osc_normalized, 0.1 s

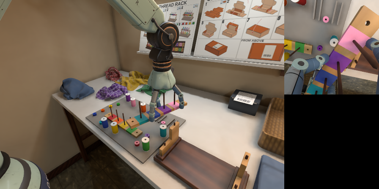R 468 -157 939, 0 4 -100, -29 -96 -4, 95, tips 0 -14 148, 66 37 147, -66 38 147. Base. Camera 108 -431 1228, 62 64 -46, 69 -72 -8

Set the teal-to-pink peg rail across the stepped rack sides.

[-0.002, -0.094, 0.006, 0.009, -0.007, -0.205, -0.13, 0.000, 0.000, 0.000, 0.000, 0.000, 0.000, 0.000, 0.000, 0.000, 0.000, 0.000, 0.000]
